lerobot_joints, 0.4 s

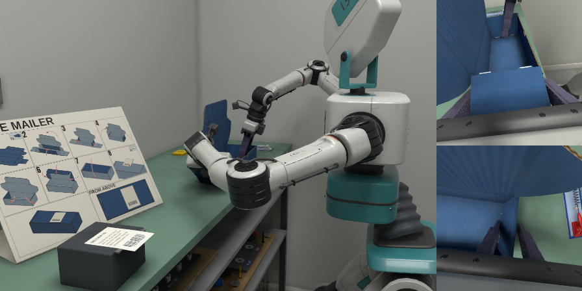R joints 128 43 -124 115 -88 69 65, 487 -211 881, 33 -7 -94, 3 -100 8, 42. L joints 70 51 -71 103 -64 54 -48, 473 44 878, 5 -82 -58, -100 -6 0, 120. Torso joints 241. Base. Camera 20 1237 1249, 35 -91 -20, -93 -36 -1
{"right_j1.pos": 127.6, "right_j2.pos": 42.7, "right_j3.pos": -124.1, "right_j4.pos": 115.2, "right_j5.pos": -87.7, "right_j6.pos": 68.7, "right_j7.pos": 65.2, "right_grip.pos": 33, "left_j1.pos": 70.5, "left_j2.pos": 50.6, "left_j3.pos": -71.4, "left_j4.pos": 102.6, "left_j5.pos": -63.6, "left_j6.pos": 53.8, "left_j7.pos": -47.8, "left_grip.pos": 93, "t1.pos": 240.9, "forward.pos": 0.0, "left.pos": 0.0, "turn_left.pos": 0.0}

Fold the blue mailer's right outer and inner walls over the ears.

{"right_j1.pos": 128.9, "right_j2.pos": 42.7, "right_j3.pos": -123.9, "right_j4.pos": 115.6, "right_j5.pos": -88.2, "right_j6.pos": 70.0, "right_j7.pos": 64.3, "right_grip.pos": 42, "left_j1.pos": 70.3, "left_j2.pos": 50.7, "left_j3.pos": -71.3, "left_j4.pos": 102.7, "left_j5.pos": -63.5, "left_j6.pos": 53.6, "left_j7.pos": -48.0, "left_grip.pos": 86, "t1.pos": 241.0, "forward.pos": -0.1, "left.pos": 0.0, "turn_left.pos": 0.0}
